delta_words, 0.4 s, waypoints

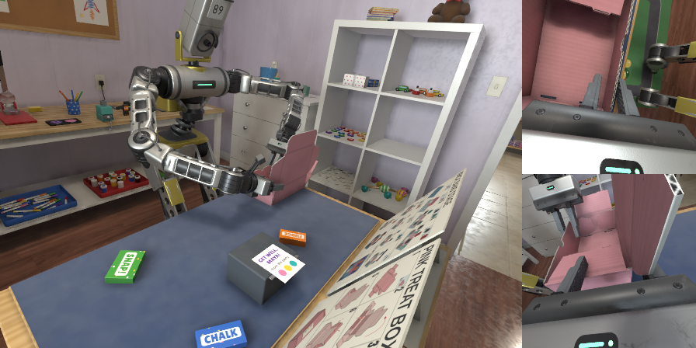R 78 408 850, 60 30 74, 77 0 -63, 74. L 90 438 1034, -32 87 -38, -77 0 63, 26. Base. Camera 494, 4 41 91, 99 -11 0

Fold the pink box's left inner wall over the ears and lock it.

R left 2 down 4 near 2 tipnear 1 L right 10 up 30 away 20 tipaway 0 B500500500
